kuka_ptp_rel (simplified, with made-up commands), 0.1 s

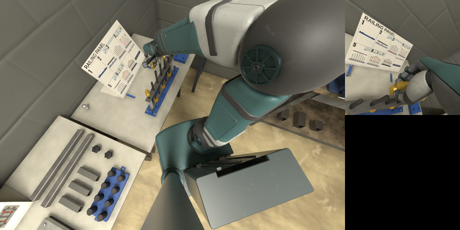R joints -14 -5 134 9 -3, 478 121 317, 8 -1 -100, 95 29 7, 12, tips 15 31 124, 24 58 125, 7 58 125. Torso joints 648. Base. Camera -6 157 814, 35 -10 -93, -28 -96 0

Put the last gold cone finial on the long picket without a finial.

PTP_REL {A1 0.00, A2 -0.06, A3 0.05, A4 0.00, A5 0.00}
GRIP(0.0)
